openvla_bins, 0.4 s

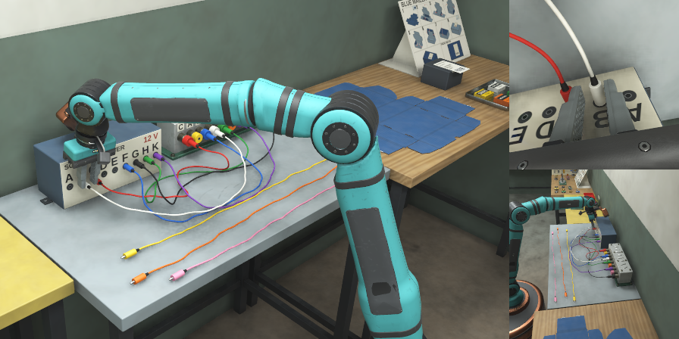R -397 26 1523, -21 77 60, -71 31 -64, 22. Camera 865, 6 -87 -49

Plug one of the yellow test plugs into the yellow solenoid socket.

193 104 150 123 162 147 52
